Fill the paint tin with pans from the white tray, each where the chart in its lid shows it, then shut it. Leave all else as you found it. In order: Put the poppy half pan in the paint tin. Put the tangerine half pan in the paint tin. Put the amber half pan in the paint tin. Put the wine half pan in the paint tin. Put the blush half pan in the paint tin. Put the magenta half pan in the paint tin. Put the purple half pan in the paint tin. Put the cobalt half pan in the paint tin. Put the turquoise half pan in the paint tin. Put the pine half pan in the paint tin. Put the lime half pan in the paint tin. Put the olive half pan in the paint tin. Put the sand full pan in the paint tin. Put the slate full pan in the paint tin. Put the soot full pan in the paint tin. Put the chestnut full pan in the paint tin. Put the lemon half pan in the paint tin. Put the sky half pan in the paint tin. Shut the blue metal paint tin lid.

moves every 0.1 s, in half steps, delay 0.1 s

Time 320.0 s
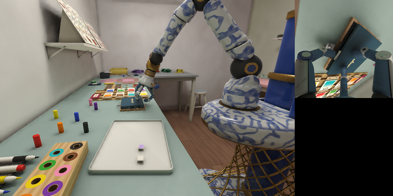C517 R491562445471595496406470486046t500469633i526515633m473516632e556445413

R516502504505500468500
R508506503504500478500
R502512500
R502514500
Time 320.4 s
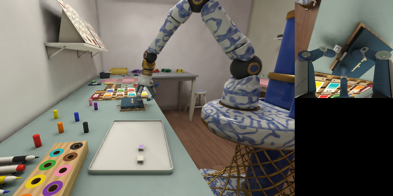C517 R493563446483598498403482485046t500469633i526516632m473516632e551448408

R500514500
R500510500i501499501
Rm500500501
Ri501499502
Rm500500502
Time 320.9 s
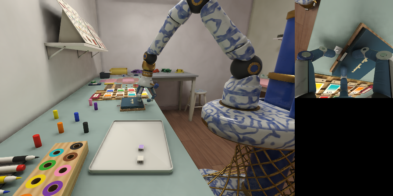C517 R493564446482598498403482486046t500469633i526516631m473516632e551449408

R500506500i502499502
R500500500
R500488500i502499502
R502472500
R504454500i500500501
R510440501i499500500
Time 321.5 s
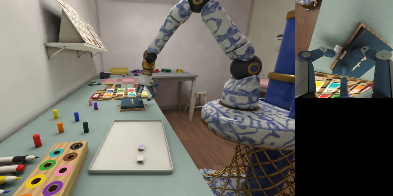C517 R494558446483598498403482485047t500469633i528515634m473516633e554446407

R514432501i498500499m500500499
R520432502i499500499
R522438502
R518452502
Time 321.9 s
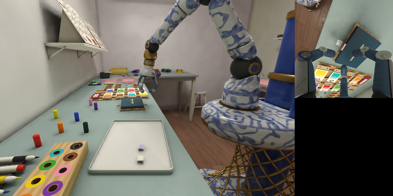C517 R497546446482598498403482486046t500469633i527515633m473516633e563440405

R514466501
R506482503
R502494500
hold
